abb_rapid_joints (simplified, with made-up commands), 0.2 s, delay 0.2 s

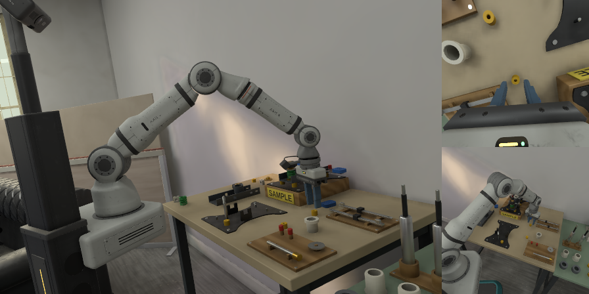R joints 50 52 81 0 47 -15, 470 -482 43, 0 1 -100, 57 82 0, 36. Torso joints 544. Base. Camera -552 -961 417, 77 63 -13, 61 -78 -14
MoveAbsJ [49.7,51.9,81.1,0.3,47.3,-15.2], v10, fine, tool0;
g_MoveTo 35.6;
Set_torso [544.5];
Set_base [0.0,0.0,0.0];

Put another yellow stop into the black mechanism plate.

MoveAbsJ [49.6,54.2,81.2,0.0,44.5,-14.9], v80, fine, tool0;
